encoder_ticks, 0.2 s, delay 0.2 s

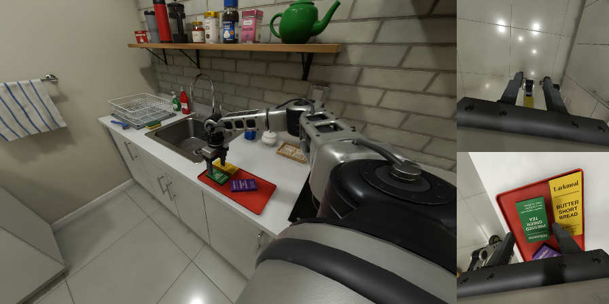R joints 82 62 -98 81 -91 75 16, 476 -400 889, 0 0 -100, 7 -100 0, 69. L joints 81 59 -79 126 -95 88 66, 373 198 993, 9 -9 -99, 0 -100 9, 40. Torso joints 443. Base. Head -47 36. Camera 99 -65 1333, 55 -60 -58, -74 -68 0
2983,2750,936,2966,1011,2898,2225,69,2973,2724,1144,3476,970,3053,2795,40,443,0,0,2048,1508,2453

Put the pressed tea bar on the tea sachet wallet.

2934,2725,929,2928,1003,2845,2216,69,2973,2725,1144,3476,970,3053,2795,40,443,0,0,2048,1509,2453
